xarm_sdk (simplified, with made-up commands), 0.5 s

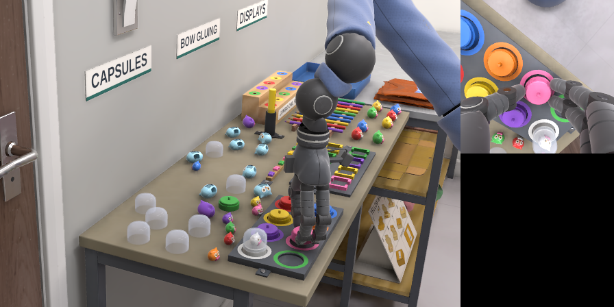R 547 -426 825, 1 0 -100, 57 82 1, 37, tips 0 -30 176, 15 29 178, -15 30 178. Base. Camera 1520 265 1452, -68 -63 -37, -69 72 5
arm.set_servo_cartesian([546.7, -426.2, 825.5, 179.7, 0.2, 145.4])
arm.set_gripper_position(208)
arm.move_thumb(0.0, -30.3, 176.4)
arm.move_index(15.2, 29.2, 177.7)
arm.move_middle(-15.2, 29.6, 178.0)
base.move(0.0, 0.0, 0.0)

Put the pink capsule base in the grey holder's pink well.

arm.set_servo_cartesian([546.4, -426.3, 816.7, 179.7, 0.3, 145.4])
arm.set_gripper_position(127)
arm.move_thumb(0.0, -24.4, 174.9)
arm.move_index(15.2, 24.8, 176.4)
arm.move_middle(-15.2, 25.1, 176.9)
base.move(0.0, 0.1, 0.0)
